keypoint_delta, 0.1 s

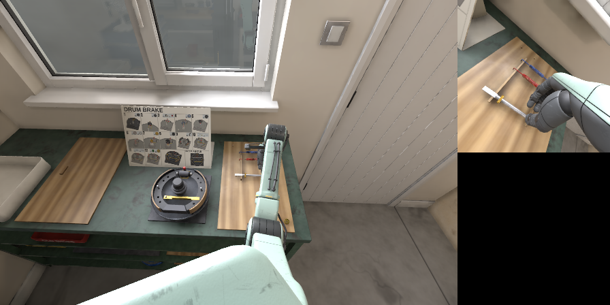R 159 735 562, 3 95 -32, 5 31 95, 14, tips 20 40 149, 31 73 150, 8 73 150, -13 48 80. Base. Head 70 48. Camera 804, 0 74 67, 100 0 0

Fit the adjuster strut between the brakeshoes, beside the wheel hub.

R499500499500502506500498498t500501500i500499500m500500500r500500500 B500500500
